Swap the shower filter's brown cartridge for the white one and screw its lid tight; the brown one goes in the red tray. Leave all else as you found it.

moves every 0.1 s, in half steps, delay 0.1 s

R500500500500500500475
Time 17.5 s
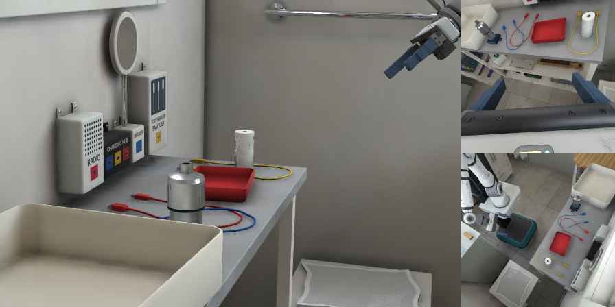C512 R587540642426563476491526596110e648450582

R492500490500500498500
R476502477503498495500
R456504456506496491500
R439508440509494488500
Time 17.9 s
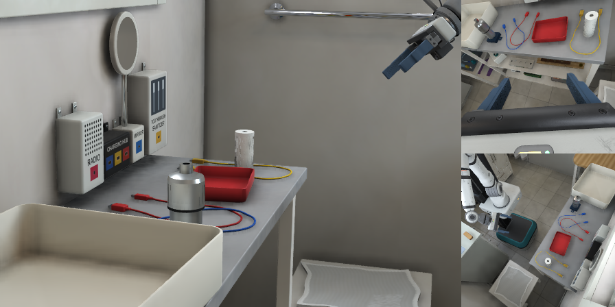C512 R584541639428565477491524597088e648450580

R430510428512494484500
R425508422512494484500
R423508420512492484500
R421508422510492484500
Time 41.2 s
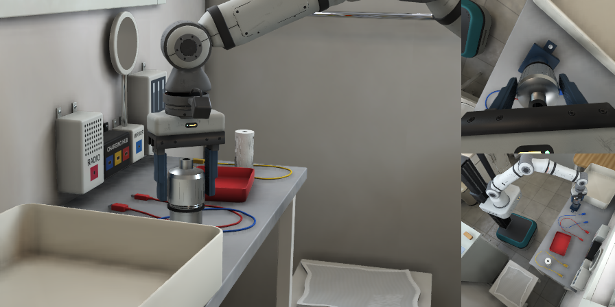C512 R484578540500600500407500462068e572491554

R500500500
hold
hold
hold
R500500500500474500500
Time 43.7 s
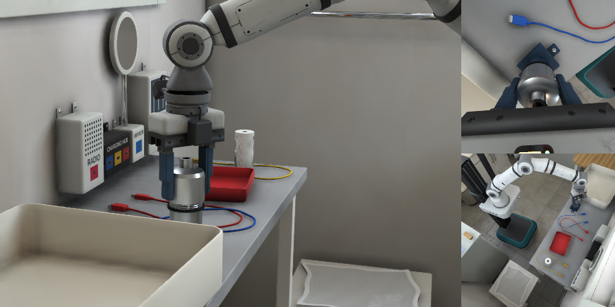C512 R484578540499600500574501567057e572490554

R502488500500392498500
R502488500500418498500
R500498500500460498500
R500500500
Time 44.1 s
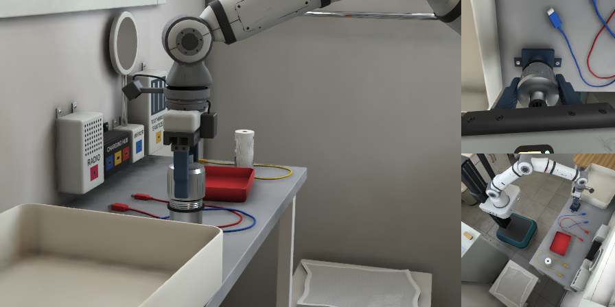C512 R484576540500600500512500599057e572490554

hold
hold
hold
R500480500
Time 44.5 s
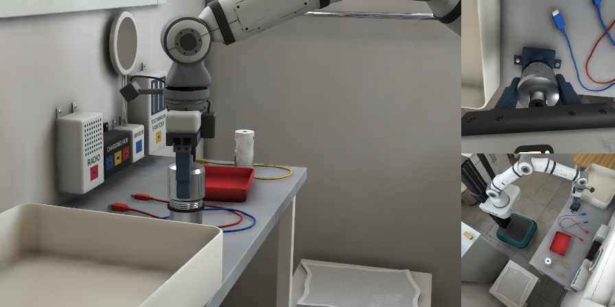C512 R484576540500600500508500600057e572490554

R500456500
R501428504
R505420515500502500500
R512452550500508500500
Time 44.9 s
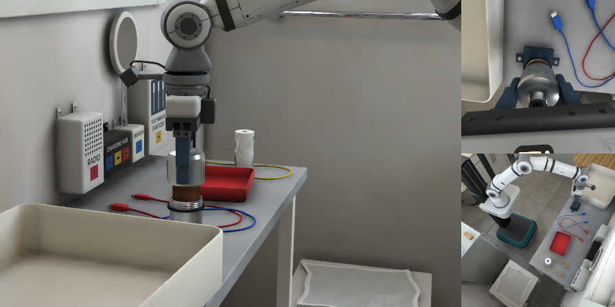C512 R484569541500600500508500600057e574488554

R519496582500514500500
R524530599500516500500
R524538599500518500500
R526540600500518500500
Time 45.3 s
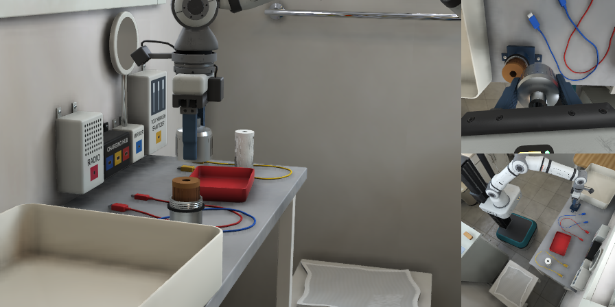C512 R487565555500600500516500599057e577483561

R524542599500516500500
R523552595500516500500
R519562582502514500500
R514580558502510500500
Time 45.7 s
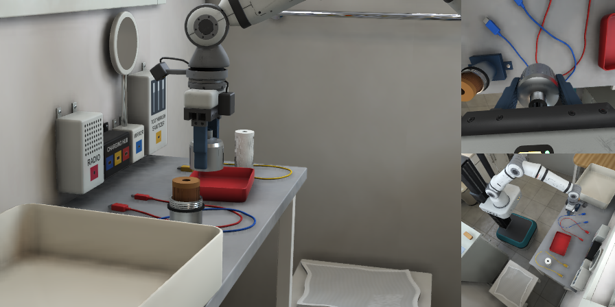C512 R492575575500600499528501596057e578481570

R509590535500506500500
R505588515
R501574504
R502550500
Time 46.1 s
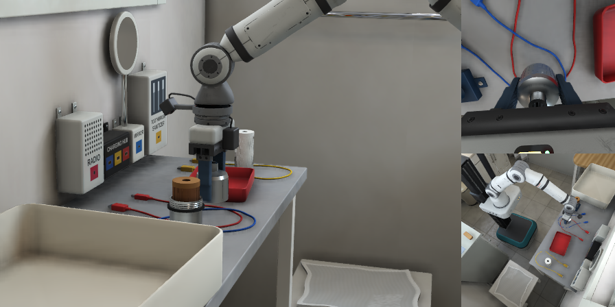C512 R494592584500600500533500594057e574487575

R500530498
R500514500
hold
hold
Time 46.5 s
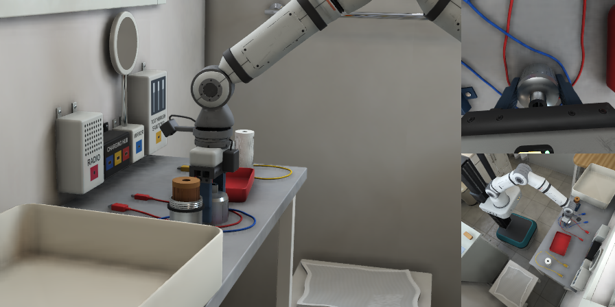C512 R494600584499600500533500594057e571490575

R500500500500500498515
hold
hold
hold
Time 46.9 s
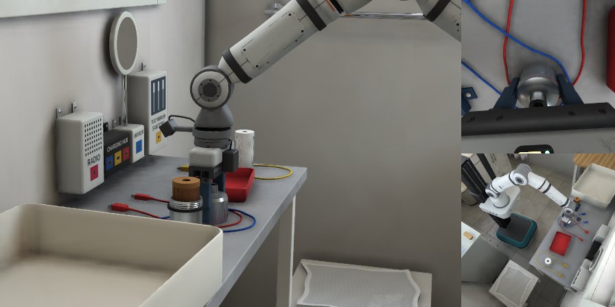C512 R494600584500600500533500594064e571491575

hold
hold
R502498500
R502482500
R500462500
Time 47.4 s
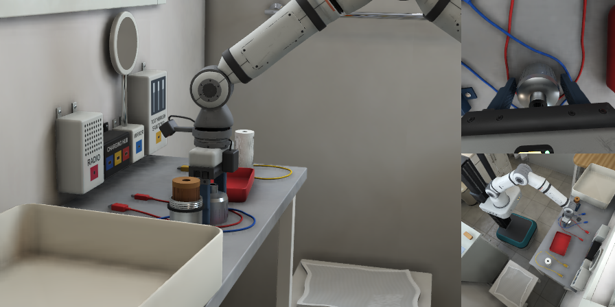C512 R494600584500600500533500594072e571491575

R500432500
R500414500
R500400498
R501398494502500502500
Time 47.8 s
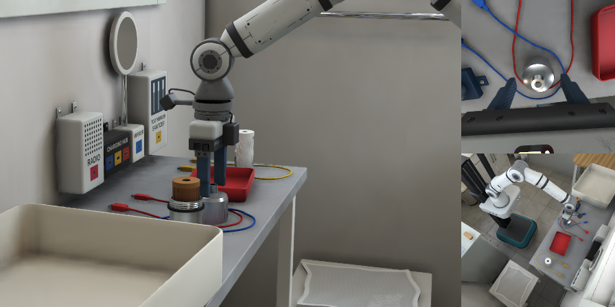C512 R494586584500600500533500594072e575485575

R499408477504500511500
R499428455508498522500
R497458436510496529500
R497482430512496531500
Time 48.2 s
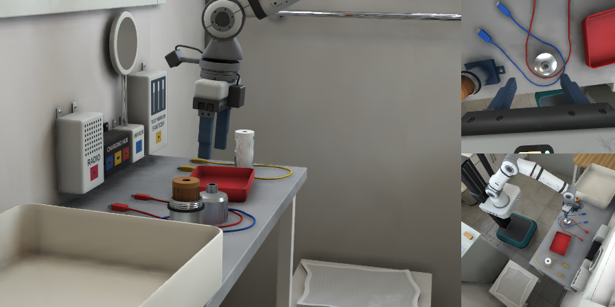C512 R494569578489599504532500595072e584476571

R495496427511498533500
R497498428511498535500
R497496426511496535500
R497494428511496535500
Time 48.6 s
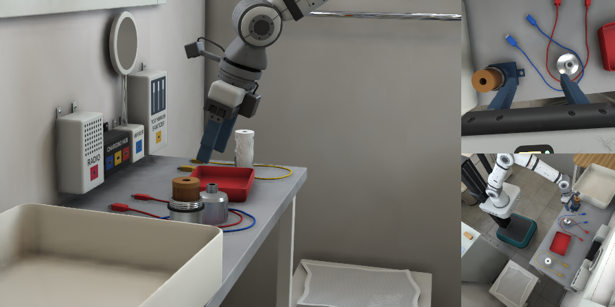C512 R493567563466593511530500595072e593468563

R495494427511496535500
R497494428511496535500
R497494430509496533500
R497494436508498530500
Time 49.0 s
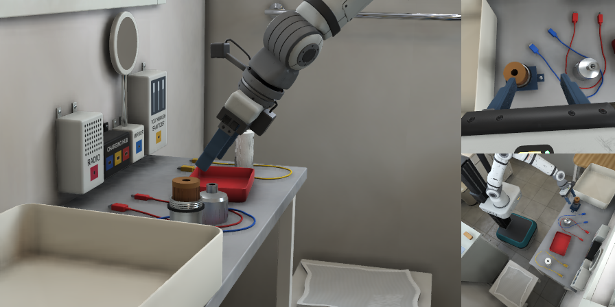C512 R493566548444581516527500596072e599465555

R498494453505498524500
R498496469505498515500
R499496485502500509500
hold
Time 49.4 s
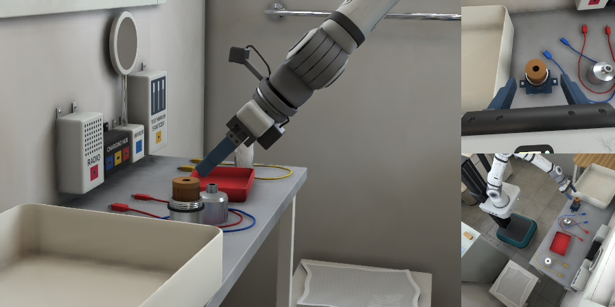C512 R492566538433572518526500597072e600465550

hold
R500500502
hold
hold
R489512504500500500488
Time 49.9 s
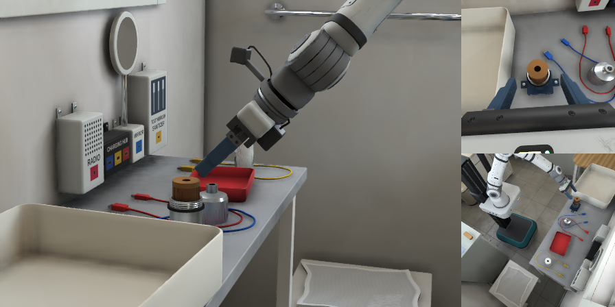C512 R492565538432571518526500596072e601465549

R476526507
R461540510
R457544509
R463538509
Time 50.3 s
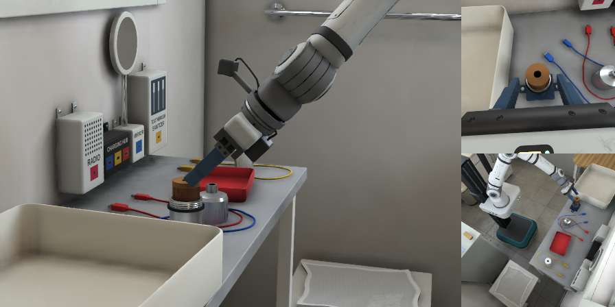C512 R487571540433572518526500596060e596468549

R474528507
R487512503
R496504501
hold
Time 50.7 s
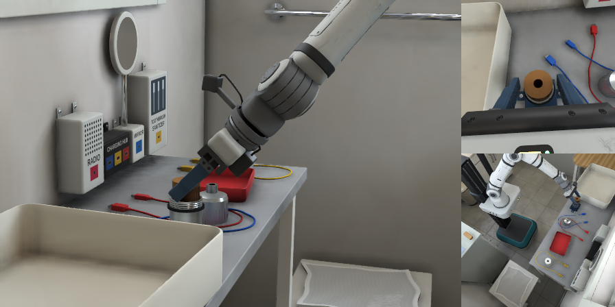C512 R482576541433571518526500596060e589473548

R502500500500500500478
hold
R500498500
hold
hold
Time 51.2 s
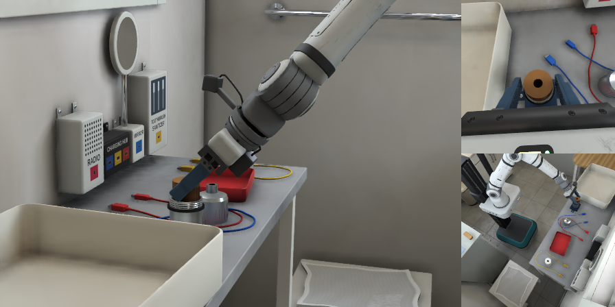C512 R482576541433571518526500596050e589473548

hold
R500496500
R502480500
R500458500
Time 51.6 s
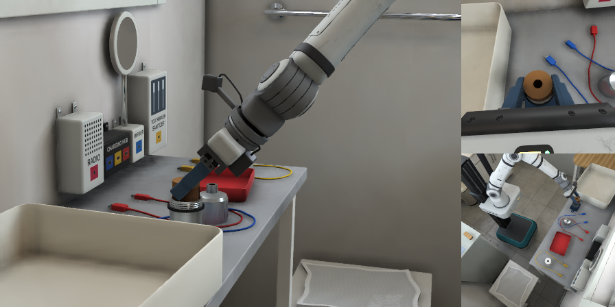C512 R482576541433572518526500596042e589473548

R502438500
R500428500
R502424500
R503426507
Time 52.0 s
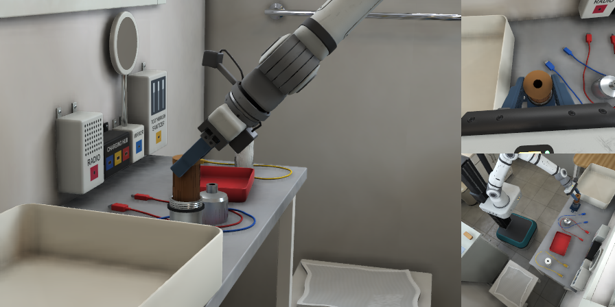C512 R482565541432571518526500596042e594469550

R507440536500506500500
R509462572500512500500
R514488599500518500500
R517506612500520500500
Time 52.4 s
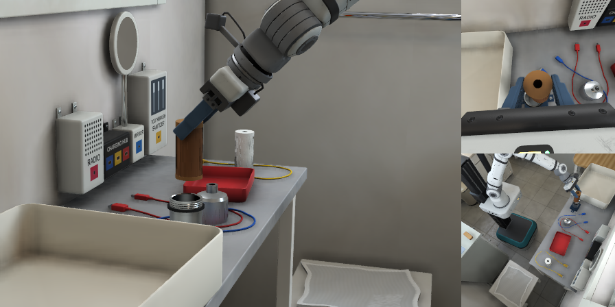C512 R483553548433571521530500595042e600464554

R518518616500520500500
R518520616500520500500
R518518616500520500500
R520516615500522500500
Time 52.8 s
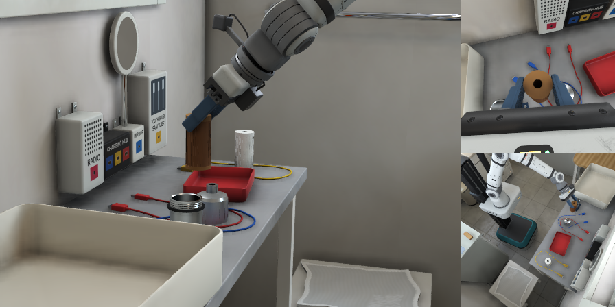C512 R486556571437572530543501590042e601463561

R520518617502522500500
R520518617502520500500
R518518616500520500500
R518518614500520500500
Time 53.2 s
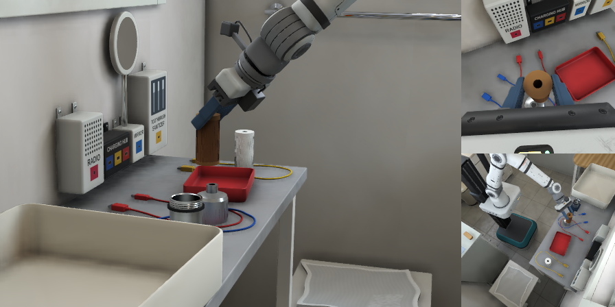C512 R490560595442571539556500583042e600463569

R518518614500520500500
R519522610500520500500
R517540600500518500500
R513562581502514500500
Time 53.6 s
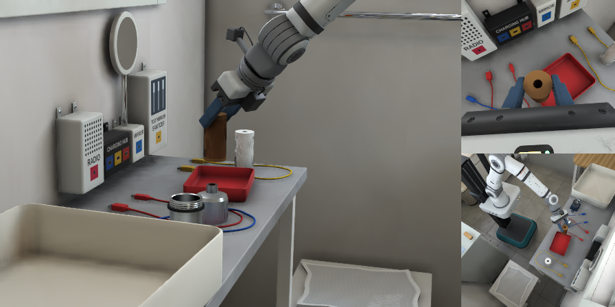C512 R494564619448572546567501574042e597466577

R506574548502508500500
R503572517
R502554500
R501536496
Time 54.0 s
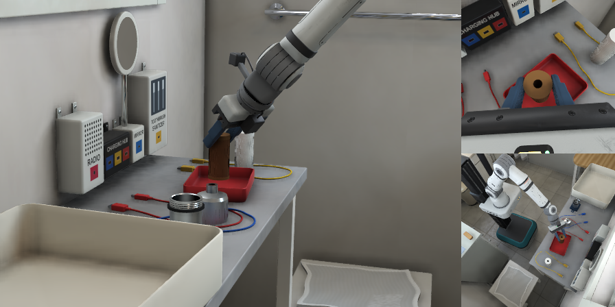C512 R495578630451572550572500570042e590472583

R500516498
hold
hold
hold
R502500500
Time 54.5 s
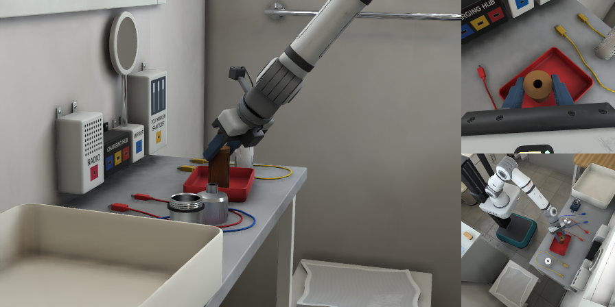C512 R495583630451571550572500570042e587475584

hold
hold
R500502500500500500530
hold
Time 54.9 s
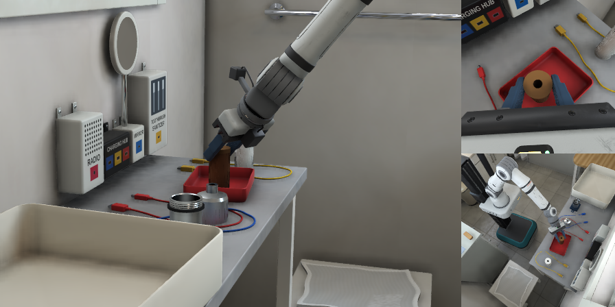C512 R496583630451571550572500570042e587474584

hold
hold
hold
hold
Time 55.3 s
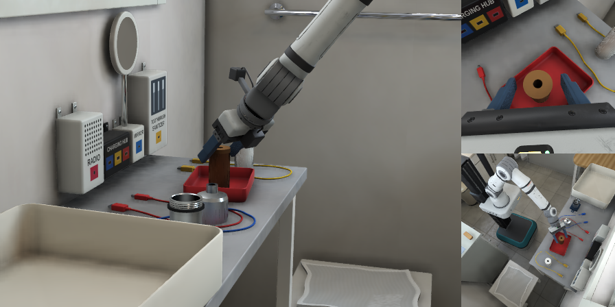C512 R496583630451571550572500570072e587475584

R505492495
R513480486
R526462475
R536444465500502500500
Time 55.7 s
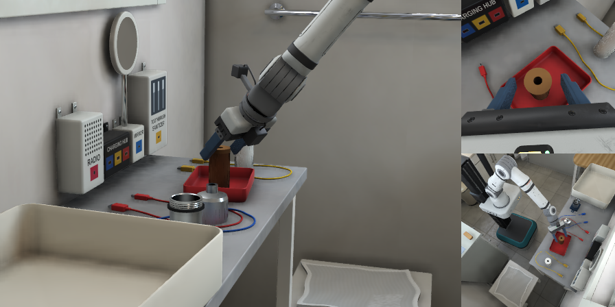C512 R497581628451571550571500570072e589473583

R544444485500506500500
R547458529500510500500
R542480572500516500500
R532494597500518500500
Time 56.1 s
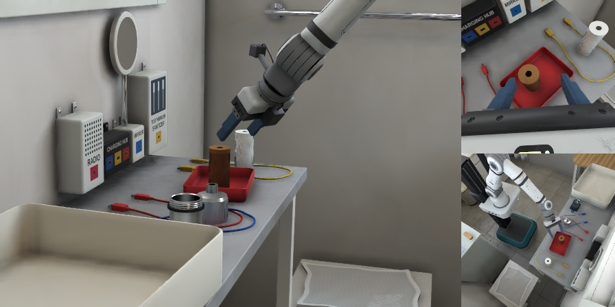C512 R506571629453571552575501566072e598466580

R525502604500518500500
R524506605502518500500
R525506602502518500500
R523506593500518500500
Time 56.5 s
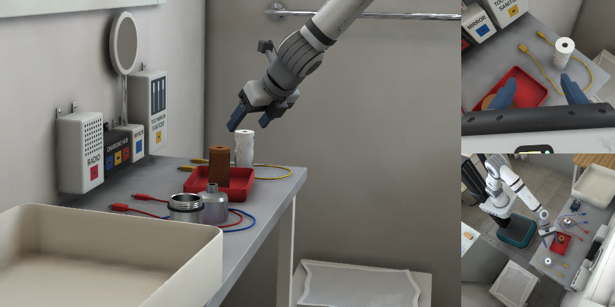C512 R512571650460571558583500556072e599467588

R518502578500514500500
R515502556502510500500
R509500533502506500500
hold
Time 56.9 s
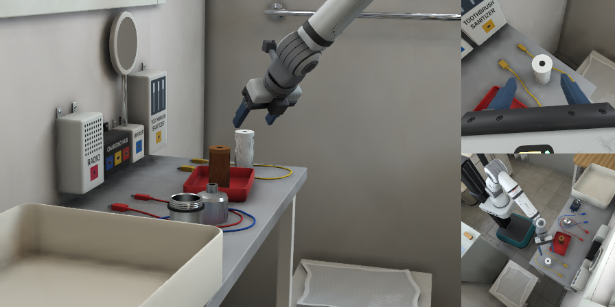C512 R515572665465571562587500548072e598470595

hold
hold
R495512513500500500487
R488526528
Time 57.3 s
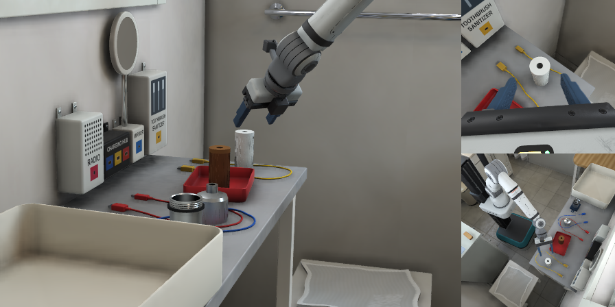C512 R515572666466571562588500548072e598470596

R481544543
R477548548
R481542541
R486528528
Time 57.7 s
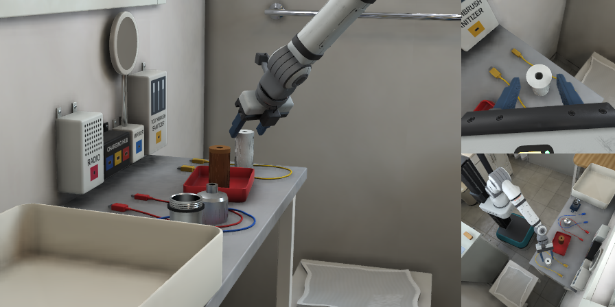C512 R511581674466571562588500548059e592477601

R493512513
hold
hold
R502500498500500500478
hold
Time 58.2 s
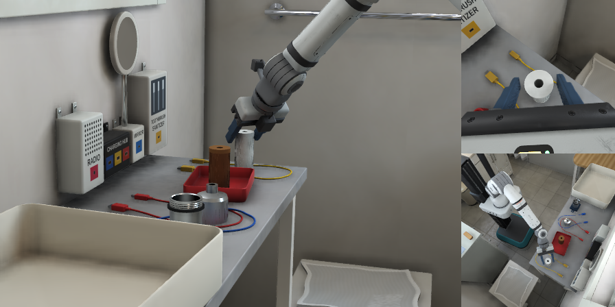C512 R510583677466571562588500548059e589481604

R500500500
hold
hold
hold
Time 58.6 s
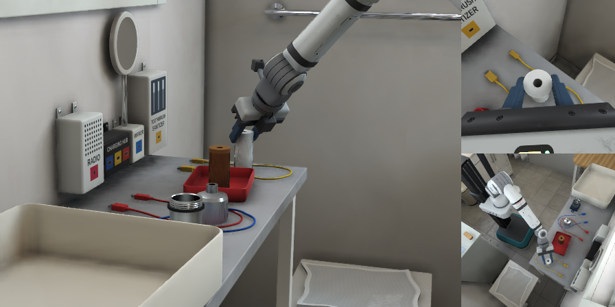C512 R510584677466571562588500548041e589481604

R500496500
R500478500
R500454500
R502424498
R501404496
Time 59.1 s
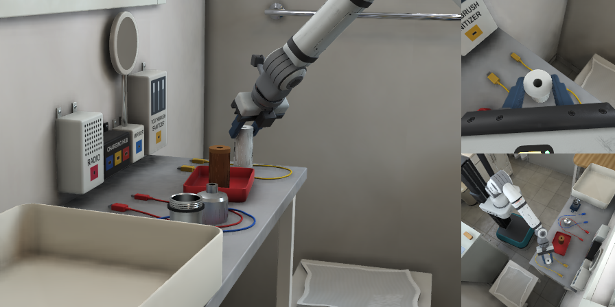C512 R510579677466571562588500548041e591479603

R496394483500496500500
R490398461500492500500
R485424429500488500500
R480454404500484500500
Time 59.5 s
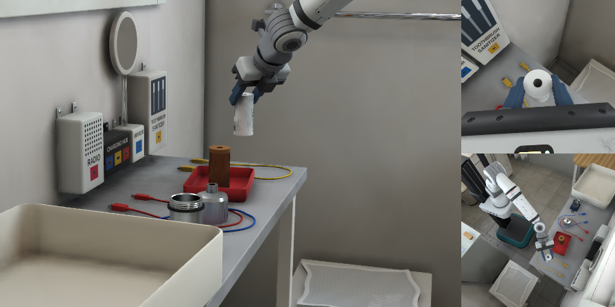C512 R509559673464571561586500550041e599470597

R477482389500482500500
R475494386500480500500
R476500384500480500500
R476500384500480500500
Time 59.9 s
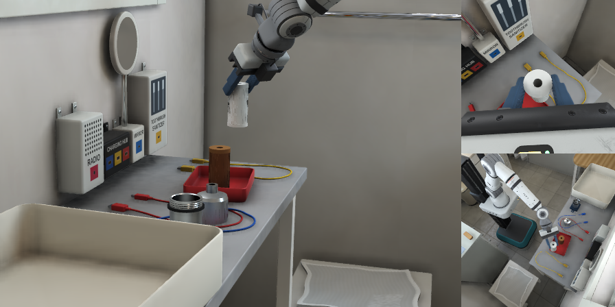C512 R505553652457570557580500560041e603464587

R476500384500480500500
R476500384498480500500
R476500384498480500500
R476500384500480500500
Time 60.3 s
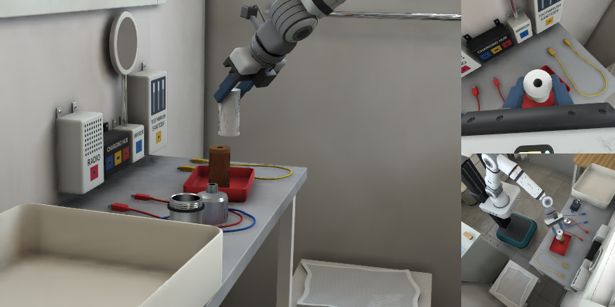C512 R500553628450570550570500571041e605461579

R476498384500480500500
R476498382500480500500
R476500382500478500500
R476500384500478500500
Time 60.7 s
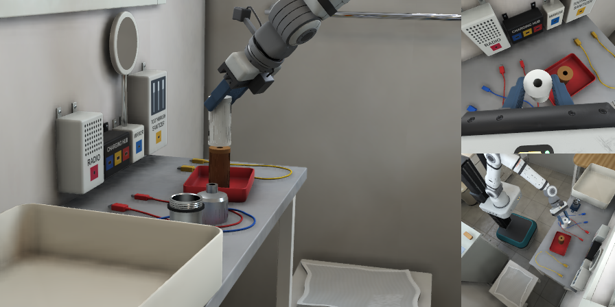C512 R495553604443571543560500580041e605460571

R476500384498480500500
R476500384498480500500
R476500382500480500500
R476498382500480500500
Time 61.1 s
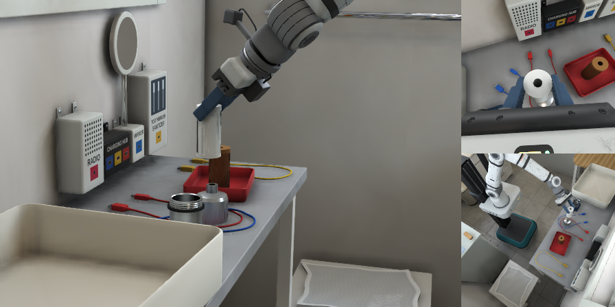C512 R490554580438571534547500588041e604461564

R476498382500480500500
R478500385500480500500
R478504391500480502500
R480510402500482502500
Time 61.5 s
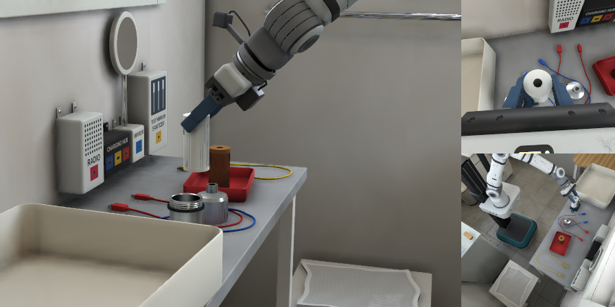C512 R485554555434571525535499594041e601463556

R488522434498488500500
R493526466498494500500
R498520491
R500508498
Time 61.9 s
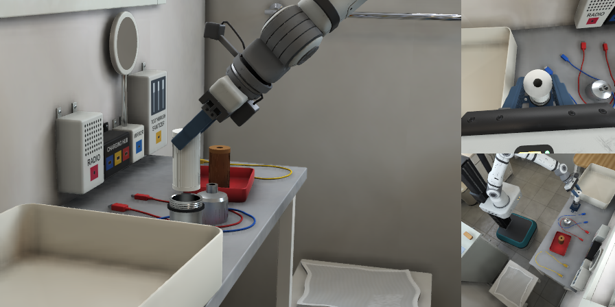C512 R482557541432571519526500596041e598466551

R502500500
hold
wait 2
R500500500
R500506500
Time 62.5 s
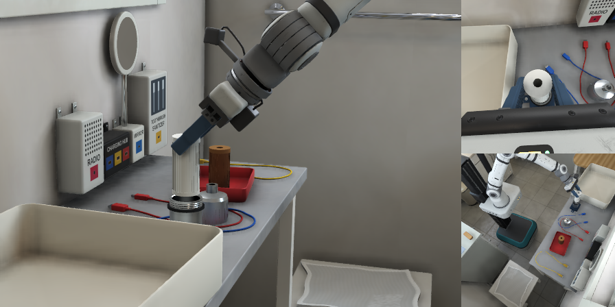C512 R482559540432571518526500597041e597466551

R500510500
R502512502
R502510502
R502510500
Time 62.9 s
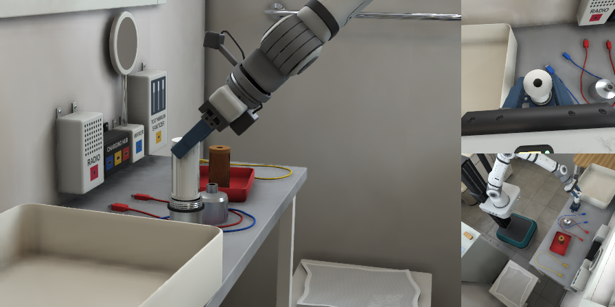C512 R482560541432571518526500597041e597467550

R500512500
hold
R500502500
hold
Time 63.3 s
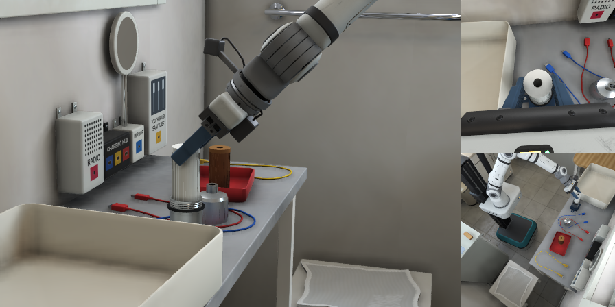C512 R482563541432571518526500597041e596468550

hold
R500518500
R500540500
R500556500
R500556500
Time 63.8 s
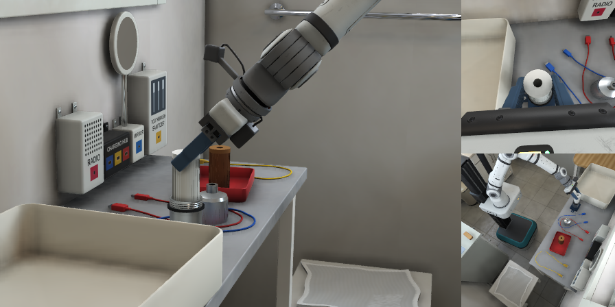C512 R482566541432571518526500597041e594469550

R502544500
R502530500
R500514500
hold
